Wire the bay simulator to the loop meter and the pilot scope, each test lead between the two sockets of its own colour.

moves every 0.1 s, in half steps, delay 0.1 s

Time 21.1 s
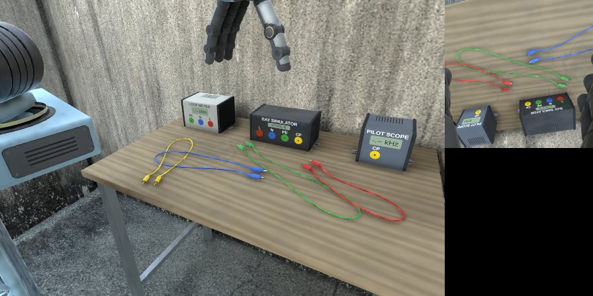C528 R509531404500600500431500572152t500408676i530590678m500590678r470590678e415401378

hold
Ri500503499r500503499
Ri500513494r500513494
Ri500520490r500520490
Ri500528483r500528483
Ri500521485r500521485
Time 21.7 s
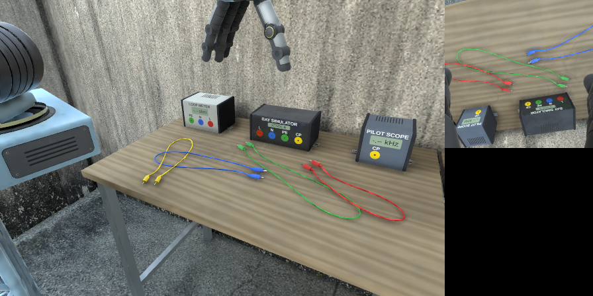C528 R509531404500600500431500572152t500408676i530606671m500590678r470606671e415401378

Ri500511491r500511491
Ri500505496r500505496
hold
Ri500507494r500507494
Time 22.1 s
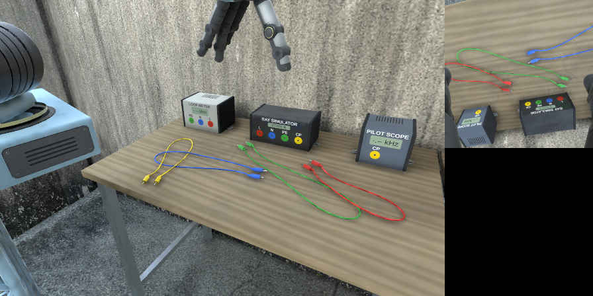C528 R509531404500600500431500572152t500407676i530620661m500590678r470620661e415401378

R501504504500498500500t500504500m500497500
R499512513500494500500t500507500m500493500
R500520517500490500500t500510500m500490500
R500522520500488500500t500510499m500490499
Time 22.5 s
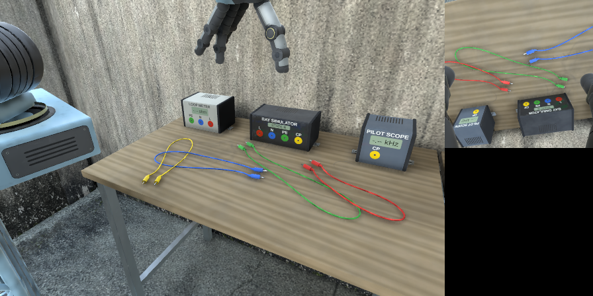C528 R509533406500600500429500571148t500413676i530624657m500584679r470624657e416401378

R499524523500486500500t500510499m500490499
R501530529500484500500t500508500m500490500
R500538534501482502500t500507500m500490500
R500540534501482502500t500506500m500489500
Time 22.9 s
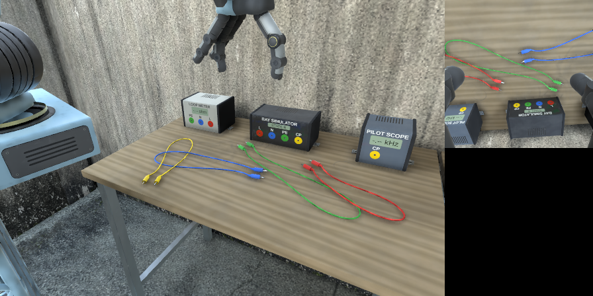C528 R509538411499600499422500563124t500424676i530625657m500571678r470625657e421402379

R500538534502480499500t500507500m500489500
R498538536502480499500t500507500m500489500
R498540538500480500500t500508499m500489500
R500542537501480502500t500508500m500488500
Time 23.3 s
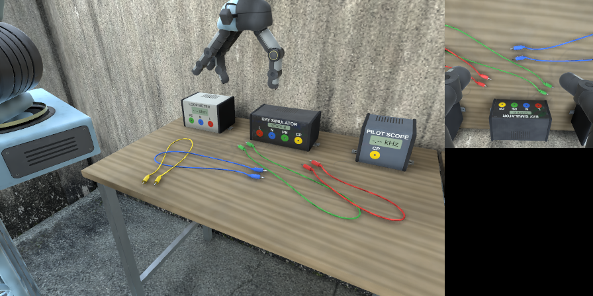C528 R509546418499600500414499552103t500431676i530625657m500558678r470625657e428404380

R501540536500480500500t500509499m500488497
R500540537502480499500t500509500m500488492
R498540538502480499500t500509500m500489488
R500540537501480502500t500509500m500490485
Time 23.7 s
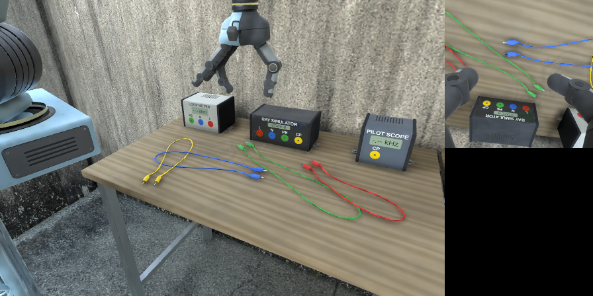C528 R509555426499600500408499539078t500441676i530625657m500542673r470625657e436407382

R501540536501480502500t500509500m500491490
R501540536500480500500t500510495m500490495
R500540537500480500500t500511490m500490499
R500540537500480500500t500511485m500489499
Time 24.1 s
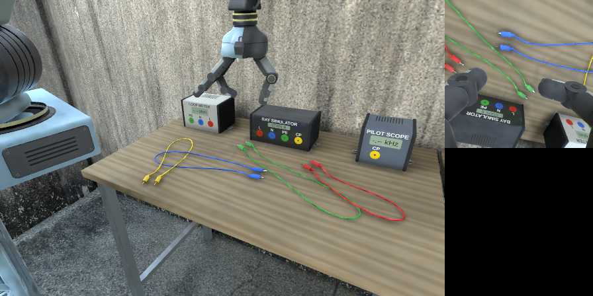C528 R509564434498600500403498524050t500455672i530625657m500528660r470625657e447412386

R501540539502480499500t500511486m500494500
R500542537502478499500t500510491m500495500
R498540538501478502500t500508496
R500540537501480502500t500506499
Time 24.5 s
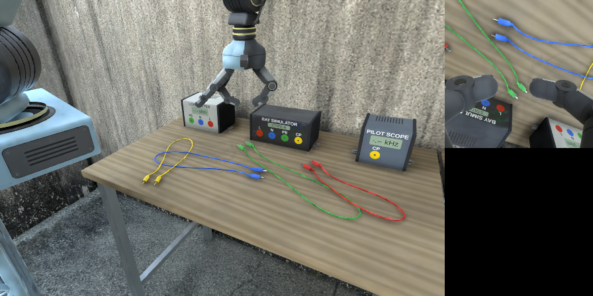C528 R509572442498600500400498509030t500468657i530625657m500521660r470625657e455417390

R501542536500480500500t500505501
R500540534500480500500t500506501
R500540537500480500500t500506501
R500540537500480500500t500505500
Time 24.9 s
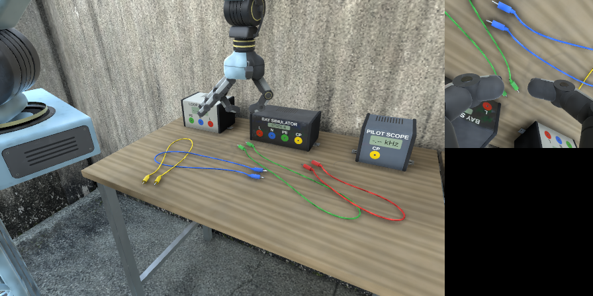C528 R509579448497600499400497497023t500473658i530625657m500520660r470625657e461421393

R500540537502480499500t500500499m500498499
R500540537502480499500t500503498i500498502m500494497r500498502
R500542537500480500500t500501500i500500499m500499500r500500499
R500542537501480502500t500501500i500500499m500499500r500500499
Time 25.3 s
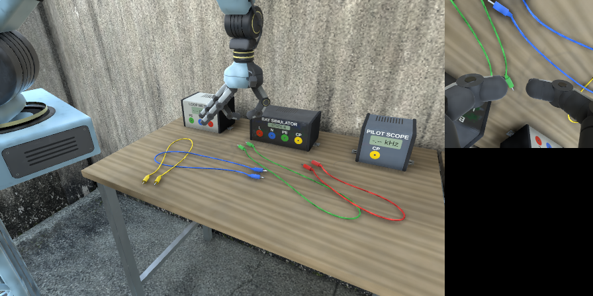C528 R509589457497600499402497481016t500477657i530623658m500516659r470623658e469429400

R500540537501480502500t500502501i500502498m500503502r500502498
R498540536500480500500i500503497r500503497
R501540539500478500500i500503497r500503497
R501540539500480500500i500505496m500501500r500505496
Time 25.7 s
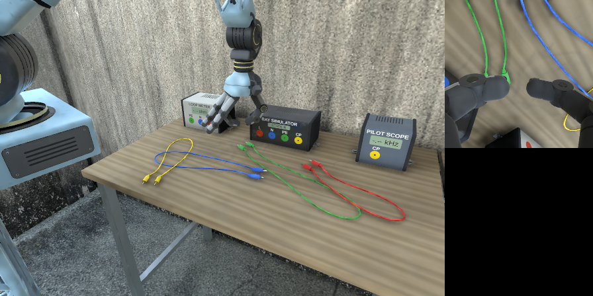C528 R509597464496600498406496467017t500478658i530621661m500519660r470621661e476436405

R500540534500480500500
R500540534502482499500
R499542530502482499500
R501542526500486500500i500502498r500502498
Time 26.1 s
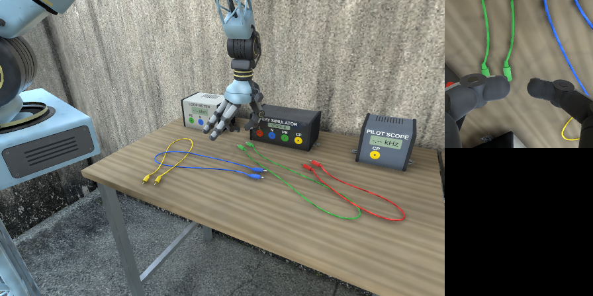C528 R509605471496600498411496454017t500478658i530624658m500519660r470624658e481443411

R500540520500488500500
R500540520500490500500
R499534516500492500500
R500528507i500503497r500503497
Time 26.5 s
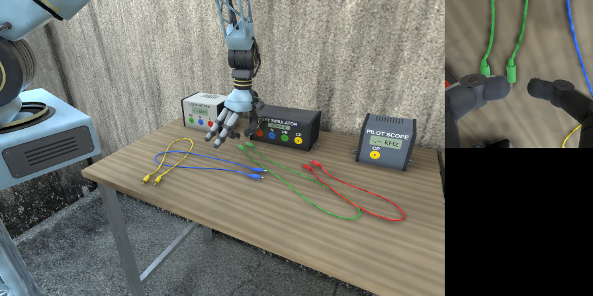C528 R510613475496600497415495448017t500478658i530623659m500519660r470623659e484449415

R500524500
R502522499502500499500
R500516500
R500508500
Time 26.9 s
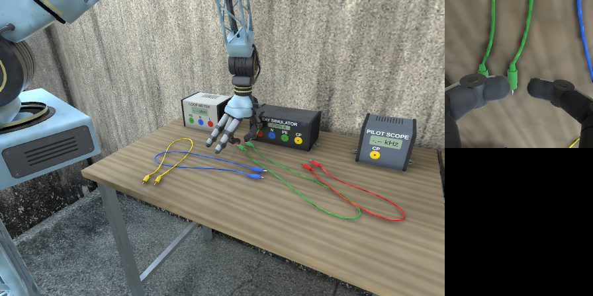C528 R510618475496600498415495447017t500478658i530622659m500519660r470622659e486453417

hold
hold
R503506493500512500500i500502498r500502498
R507512485500528500500t500502499i500501499m500496499r500501499
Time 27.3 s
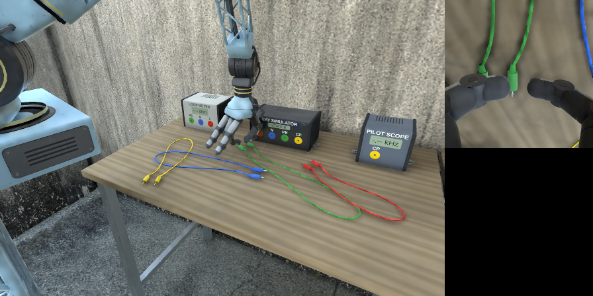C528 R510618475496600498415496448017t500478658i530622659m500519660r470622659e486453418

R511518477500540500500t500502500i500502498m500499500r500502498
R511520475500546500500t500503499i500502498m500496498r500502498
R508522477500540500500t500501500i500504496m500501500r500504496
R506520484500528500500
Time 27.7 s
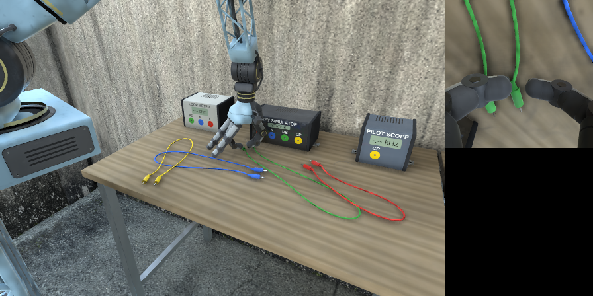C528 R512622471496600499404496474013t500480658i530621660m500517659r470621660e486454418

R504520492500514500500m500501501
R500520497i500503497r500503497
R500520500
R500518500
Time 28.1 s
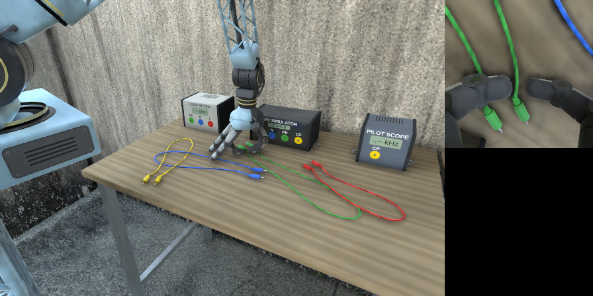C528 R512626469496600499402496483013t500481657i530620661m500518660r470620661e488457420

Rt500499501i500503497r500503497
R497512500t500498502
Ri500503497r500503497
Rt500497503i500503497r500503497
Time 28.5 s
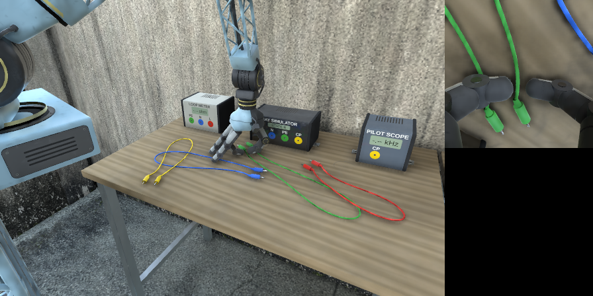C528 R512626469496600500402496483013t500481656i530619662m500517659r470619662e487457421

Ri500503497m500501501r500503497
R499510498i500503497r500503497
R499506498t500497504i500504496r500503497
R499504498t500501502i500507494m500498501r500507494
Rt500503502m500496501r500508493
Rt500504501m500495500
R497506500m500495500
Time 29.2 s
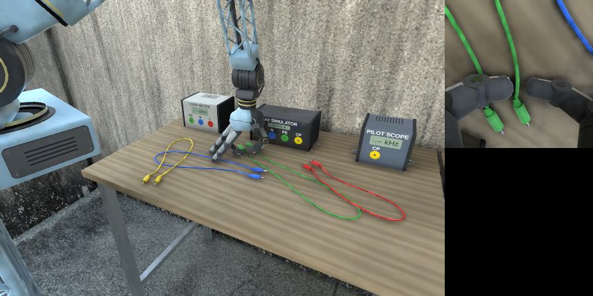C528 R513626469496600500402496482009t500483657i530622660m500515660r470621661e487456420

Rt500503501m500495500
Rt500503501m500495500
Rt500503501m500495500
Rt500503501m500495500
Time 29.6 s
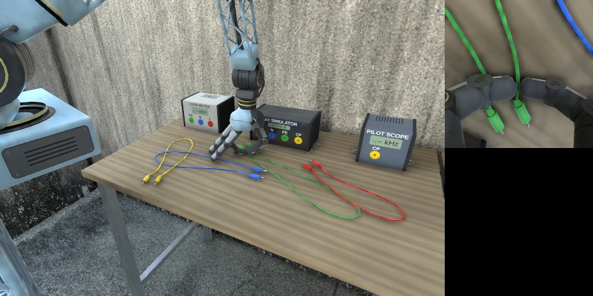C528 R512626469496600500402496482000t500486657i530623659m500509660r470621660e487456420

Rt500503501m500495500
Rt500504501m500495500
Rt500501500m500497499
Rt500503498i500499500m500494496r500501499
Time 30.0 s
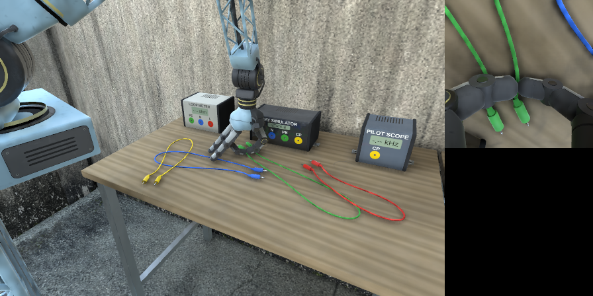C528 R512626469496600500402496482000t500487658i530623659m500508661r470621660e487456420

Rt500504497i500495504m500491495r500497503
Ri500492506r500493506
R499502496t500505498i500493505m500491495r500492506
R501496492i500495503r500492506
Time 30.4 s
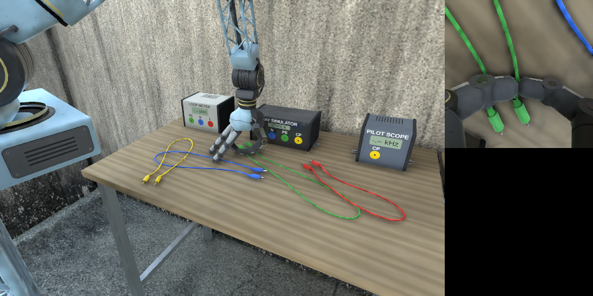C528 R512626469496600499402496482000t500487657i530614666m500508660r470617664e488456420

R503494480i500496503r500493505
R505496469r500493504
R506500467r500496503
R506506471i500499500r500496502
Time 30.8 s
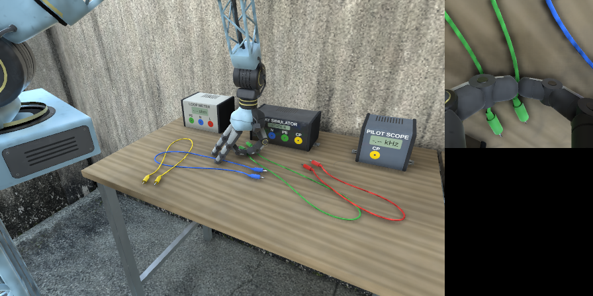C528 R513625466495600499402495483000t500487658i530608670m500508661r470609670e488455417

R504508482t500504498i500501499m500493496r500499501
Rt500499499i500505496m500500498r500499500
R502506496t500493500i500512491m500509499r500510493
Rt500491500i500516488m500511499r500516488
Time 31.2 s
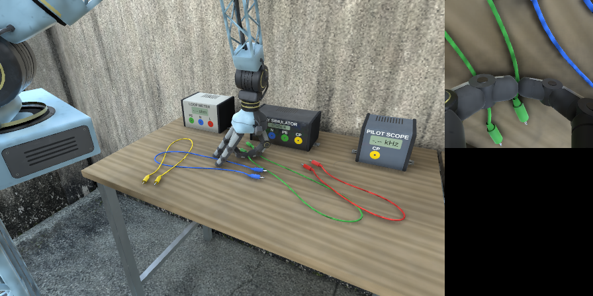C528 R513626462494600499402494483000t500487657i530608670m500509660r470608670e489456414

Ri500515487m500511500r500516487
Rt500494501i500509492m500506501
Ri500505496r500505495
Rt500496501r500505495
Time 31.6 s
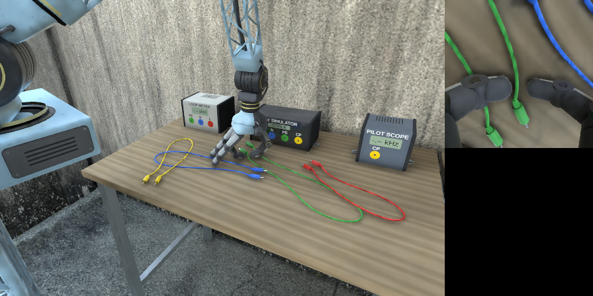C528 R513626462495600499402495482017t500479657i530623658m500520660r470620661e489455415

R500492500
R500476500t500497502r500505496
R501464504500492500500t500500501
R498464511500480500500t500501500r500505496e487480492
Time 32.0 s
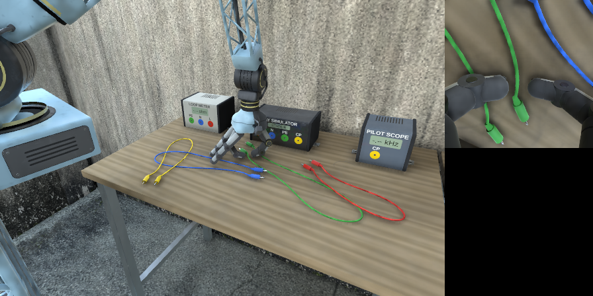C528 R514623462496600499402496482020t500476658i530625657m500520660r470621661e487452414

R497474520500466500500t500502500
R496482525500456500500
R496488522500456500500t500501500
R497492517500464500500
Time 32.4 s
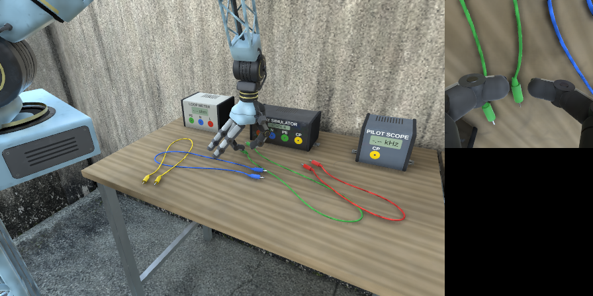C528 R513618466496600498409496458019t500478658i530625657m500520660r470625657e487451413

R499494513500478500500
hold
hold
R500500500500500500500
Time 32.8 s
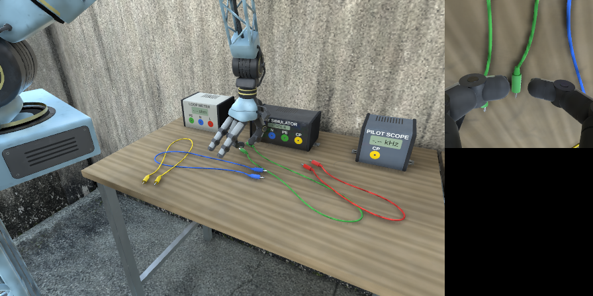C528 R513617468496600498416496446019t500478658i530625657m500520660r470625657e487452412

hold
R500504500
R499518498
R499534496
R499540496
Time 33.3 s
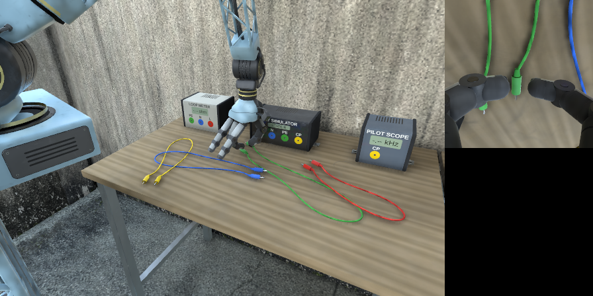C528 R513620468496600498416496446019t500478658i530625657m500520660r470625657e488454413

R499534496
R499526498
R500522500
R500514500
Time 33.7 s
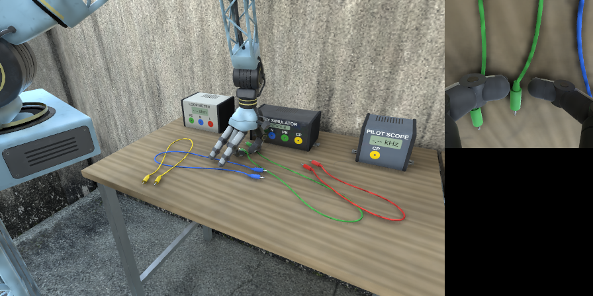C528 R513626467496600498416496446019t500478658i530625657m500520660r470625657e490457415

hold
Rt500502501m500496500
Rt500503501m500495500
Rm500495500
Rt500503501m500495500
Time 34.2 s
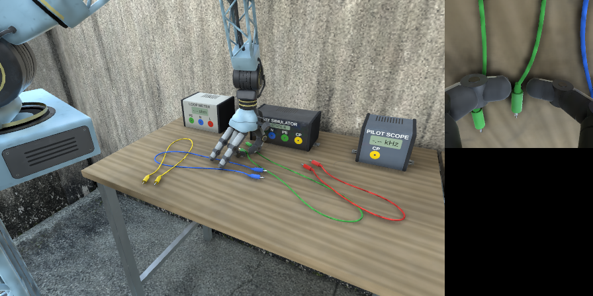C528 R513626467497600498416496446013t500480657i530625657m500516660r470625657e490458416

Rt500503501m500495500
Rt500503501m500495500
Rt500503501m500495500
Rt500503501m500495500
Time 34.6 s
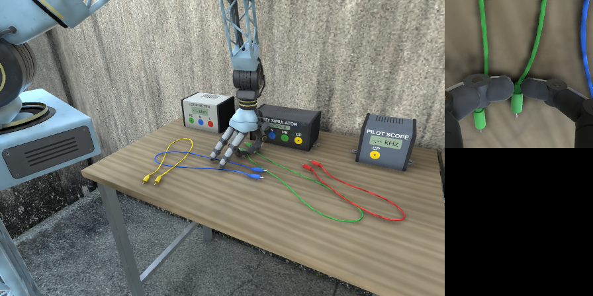C528 R513626467497600498416496446005t500483657i530625657m500511660r470625657e490458416

Rt500499501m500499500
Rt500501499i500498502m500497498r500498501
Rt500503498i500495505m500494496r500495504
Rt500505499i500493506m500492496r500493506
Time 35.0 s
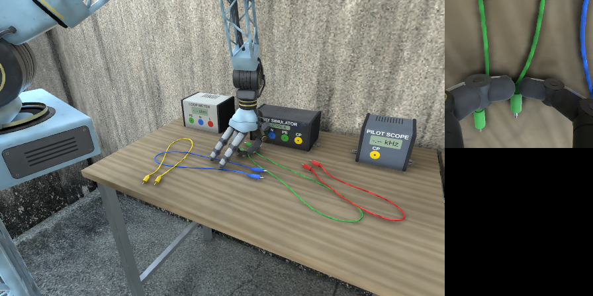C528 R513626467497600498416496446002t500483657i530624657m500509660r470623658e490458416

R499502498i500492507r500492506
R499492498t500504499i500492506r500492506
R499480498t500502500i500492506m500496498r500492506
R499466498t500503499m500495498r500492505
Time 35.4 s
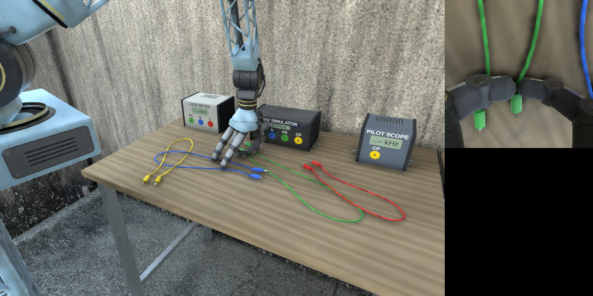C528 R513625467496600498416496446001t500484657i530616664m500509660r470614665e490457415

R497454500i500494504r500492505
R500446500t500502499i500495503m500496498
R501454502r500498501
Ri500497502
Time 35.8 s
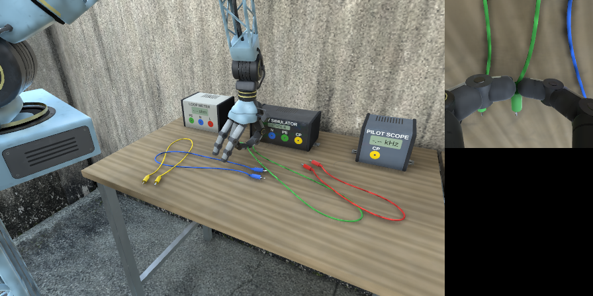C528 R513616467497600498416496446001t500484658i530609669m500509660r470606670e486450411

Rr500501500
R500502500
hold
R502496499
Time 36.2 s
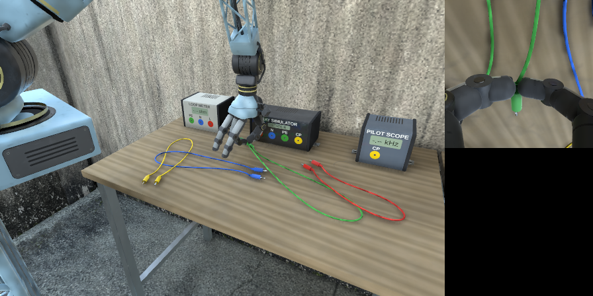C528 R513615467496600498416496446001t500484658i530607670m500509660r470607670e486450411

R514484495500508500500
R526472489500520500500
R536470479501538502500
R541478471503554500500t500503499r500500499
